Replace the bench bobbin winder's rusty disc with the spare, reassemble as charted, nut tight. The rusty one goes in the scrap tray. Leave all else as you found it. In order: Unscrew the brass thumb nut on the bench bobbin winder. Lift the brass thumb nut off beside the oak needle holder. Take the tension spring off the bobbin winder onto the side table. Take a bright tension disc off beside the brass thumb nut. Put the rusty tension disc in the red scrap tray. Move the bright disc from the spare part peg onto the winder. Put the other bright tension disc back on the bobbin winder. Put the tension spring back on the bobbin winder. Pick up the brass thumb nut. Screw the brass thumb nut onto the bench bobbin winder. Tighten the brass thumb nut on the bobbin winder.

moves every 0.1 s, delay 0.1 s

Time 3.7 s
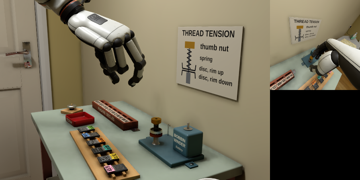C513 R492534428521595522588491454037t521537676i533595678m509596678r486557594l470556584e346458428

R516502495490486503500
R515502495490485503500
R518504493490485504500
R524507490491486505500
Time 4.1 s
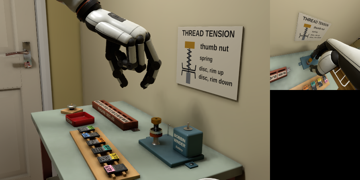C513 R499536425511599511597492476037t521537676i533595678m509596678r486557594l470556584e357459427

R526512489492487505500
R523514491494488505500
R516512493495490504500
R509508496497493502500
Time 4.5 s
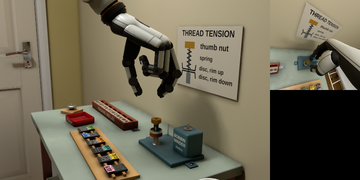C513 R509542420501600502600499495037t521537676i533595678m509596678r486557594l470556584e372464425

R503503498498497501500
hold
hold
hold
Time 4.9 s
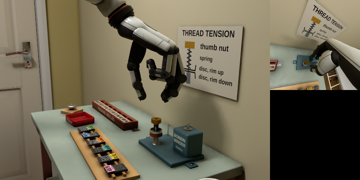C513 R510543420500600500600500498037t521537676i533595678m509596678r486557594l470556584e374464425

hold
hold
hold
R498498500
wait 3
R500506501500496500500
R502513502500491500500t500505499i500498499m500498499r500500499
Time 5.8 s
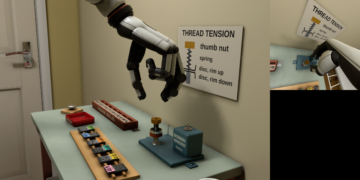C513 R510543420500600500600500498037t521537676i533595678m509596678r486557594l470556584e374464425

R503521503500487500500t500501500i500499500m500498500r499500500
R504524503501485499500t500505500i500498500m500498500r500500499
R503527502501488499500t501510498i500496499m500496499r500500496l500500497
R502526501500493499500t500499500i501500500m500500501r501500500l500500501
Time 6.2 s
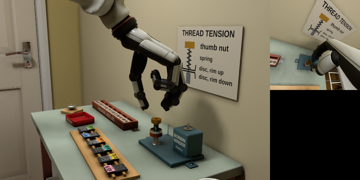C513 R512552421500600500598500518031t521541676i533594678m509594677r486557593l470556584e380467423

R500521501i500502501m500501501r500500501
R499514500501499500500
R498506500
hold
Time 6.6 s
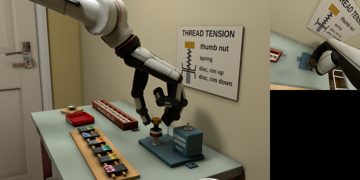C513 R512561422500600500597500522034t521539676i533595678m509594678r486557593l470556585e382468422

hold
hold
R500499500500499500500t500502501i500496500m500497500
Rt500504501i500494500m500495500
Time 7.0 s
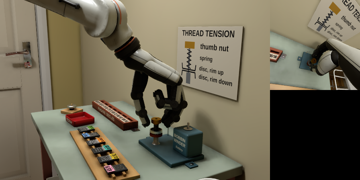C513 R512561422500600500597500523033t521539676i533594678m509594678r486557594l470556585e382468422

Rt500505500i500494500m500494500
Rt500506500i500493500m500494500
Rt500506500i500494500m500494500
Rt500500499i500493500m500494500
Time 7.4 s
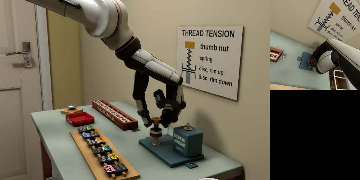C513 R512561422500600500597500523021t521544677i534586679m509586678r486557594l470556585e382468422

Rt500499499i500498499m500494499
Rt500504499i500496499m500499499
Rt501517496i499492497m500496497r500500498l501500498
R498499500500499499500t502528492i498487496m500491495r500500496l501500496
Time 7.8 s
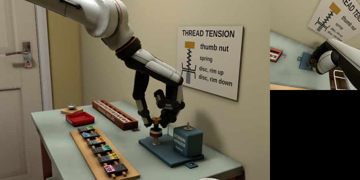C513 R512561422500600500597500523018t521544677i534584679m509583678r486557593l470556585e382468422

R499499500500494499500r500500496
R499498500500489500500i497487496m499490496r500500496l501501496
R499499500500482500500r500500496l501501496
R500499500500475500500t503527491i497485494m499488495r500501496
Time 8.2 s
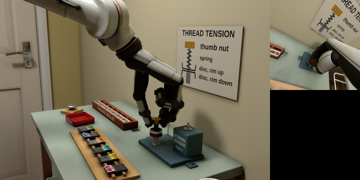C513 R512561422500600500592500538016t521546677i534584679m508583678r486557588l470557579e384470420

R500498499500472500500t504530489i497483493m500487494r500501496l500501497
R499498499501473500500t504533488i496482493m500486494r500501496l500501497
R499498499501478500500r499501496l500501497
R499498500501485500500r499501497l500501497
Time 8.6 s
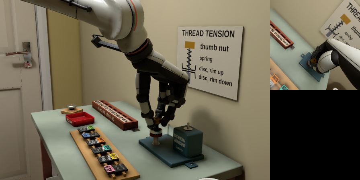C513 R512561422501600500571500570015t521547677i534584678m509582678r486558583l470558575e392475416

R499498500500492500500i496481493m499486493r499501497l500501497
hold
Rt504530490i496482494m499488494r500502499
Rt504527491i497484494m500489495r500502499
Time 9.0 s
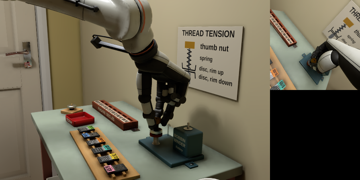C513 R512561422500600500566500575015t521547677i535584679m509582677r486560580l469559572e394477415

Rt503523493i497485495m500491496r500502499
hold
Rt501512497i498493498m500495498
R499499500500501500500t500501500i499500500m499500500r500499500
Rt500499500i500501500m500501500
Rt500499500i500502500m500501500
R497498498500501500500t500499499i500502499m500502499
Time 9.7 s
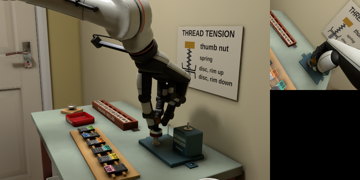C513 R512561422500600500567500575019t521544677i535586679m508584678r486559579l469559572e394477415

R494497496500503500500t500498499i500502499m500502499
R486496500500504500500t500493499i499508499m500509499r500498503l501498505
R474497508500505500500t500494500i499508499m500509499r500498509l500498505
R468498509500506500500i498506499m501505498r500499507l501497505
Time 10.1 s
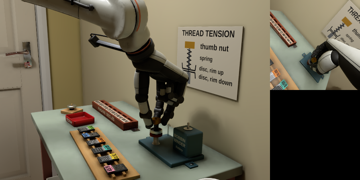C513 R509560421501600500570500571034t521540676i535593678m508597679r486558582l469558575e388472417

R471499498500506500500i499501500r500499504l501499506
R484500483500506501500i500498500m501492497r500500503l501499506
R499500471500506501500t500501500m500491498r500500503l500500505
R514499466499506500500m498490498r500500503
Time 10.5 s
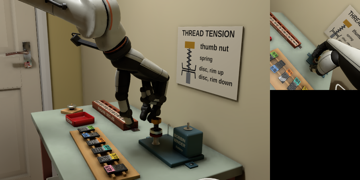C513 R499560420500600501576499565039t521538676i534595678m512601678r486557589l470556582e381468417

R528500465498508500500i500499500m497494500r500500503l500500502
R529504482500508502500m498500501r500500503
R525501501500507500500m499502501
R513500519499507499500i500502501m500502501
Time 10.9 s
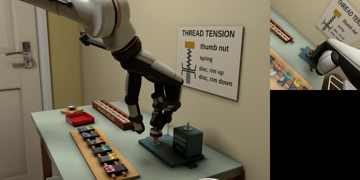C513 R509560409499600501581500558033t521539676i534593678m509592677r486557593l469556585e389473414

R499499533499507499500
R486498537499506499500
R474499535500505500500
R472498520500505500500i500496499
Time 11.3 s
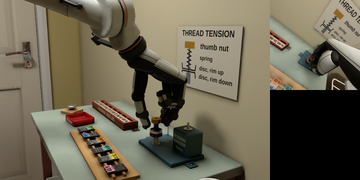C513 R509560422500600500587500550037t521539676i534596679m509598678r486557593l469556585e382468420

R472500506500506500500
R480500487500506500500m499491498
R491499472500506500500m498490498
R505500463500506500500
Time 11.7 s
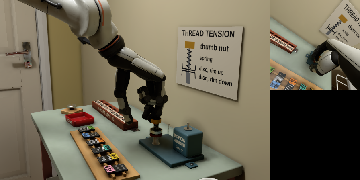C513 R499560424501600501590499543035t521539676i534594678m511597678r486557593l469556585e373464421

R518501461500507501500m498498500
R523502477500507502500m500502500
R524501494499507501500i500505501m500504501
R517500515499507500500m500504501
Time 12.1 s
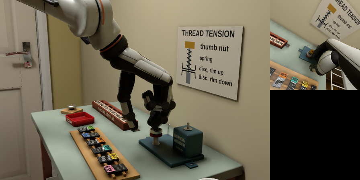C513 R506560411500600501594500534032t521539676i534593678m509591677r486557593l469556585e381468418

R508498531499506499500
R496498539500506499500
R484500540500506500500
R478498526499504499500i500496499
